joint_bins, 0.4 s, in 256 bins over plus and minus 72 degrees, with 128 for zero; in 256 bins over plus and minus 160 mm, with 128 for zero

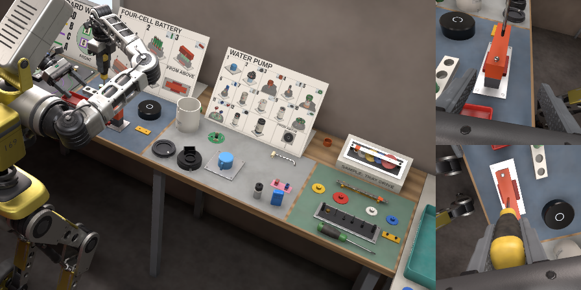R joints 107 12 -88 83 -74 97 -20, 437 3 252, 0 0 -100, 100 4 0, 29. L joints 21 48 -24 109 -74 67 -59, 407 121 113, 7 -89 -45, -100 -8 0, 80. Torso joints 381. Base. Camera -790 -1109 1381, 67 33 -67, 53 -84 11

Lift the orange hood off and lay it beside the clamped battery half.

134 135 119 133 134 122 216 1 128 128 128 128 128 128 128 185 129 128 128 128
